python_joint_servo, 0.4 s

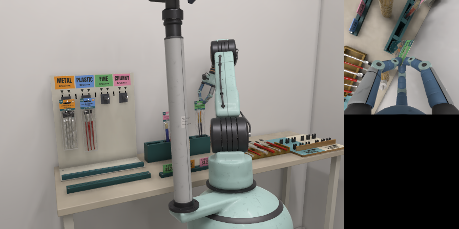R joints 35 34 60 23 91 -34, 508 -247 1171, 7 37 -93, 100 -6 5, 0, tips 0 -7 146, 6 5 145, -7 5 145. Torso joints 302. Base. Camera -741 577 1410, 87 -44 -20, -46 -89 -1
arm.servo_j([0.618, 0.587, 1.051, 0.410, 1.590, -0.596])
arm.gripper.move(0.000)
arm.move_thumb(0.000, -0.007, 0.146)
arm.move_index(0.006, 0.005, 0.145)
arm.move_middle(-0.007, 0.005, 0.145)
torso.move(0.302)
base.move(0.000, 0.000, 0.000)

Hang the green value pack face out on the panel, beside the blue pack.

arm.servo_j([0.622, 0.590, 0.924, 0.414, 1.705, -0.550])
arm.move_thumb(0.000, 0.002, 0.141)
arm.move_index(0.000, -0.003, 0.140)
arm.move_middle(0.000, -0.001, 0.140)
